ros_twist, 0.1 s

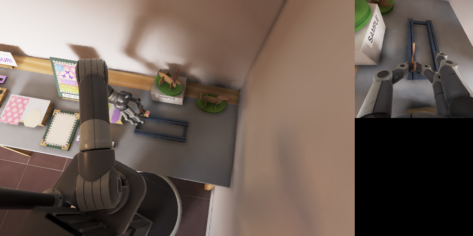R 488 188 70, 11 -74 -66, -97 -21 8, 0, tips 0 -13 175, 30 62 189, 0 8 177, -30 63 186. Base. Camera 114 -244 1308, 33 17 -93, 46 -89 0

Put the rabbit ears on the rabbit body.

twist: {linear: {x: 0.052, y: -0.082, z: 0.134}, angular: {x: 0.00, y: 0.00, z: 0.18}}
gripper: {position: 0.000}
thumb: {thumb_x: 0.000, thumb_y: 0.000, thumb_z: 0.000}
index: {index_x: 0.000, index_y: 0.000, index_z: 0.000}
middle: {middle_x: 0.000, middle_y: 0.000, middle_z: 0.000}
ring: {ring_x: 0.000, ring_y: 0.000, ring_z: 0.000}
cmd_vel: {linear: {x: 0.000, y: 0.000}, angular: {z: 0.00}}
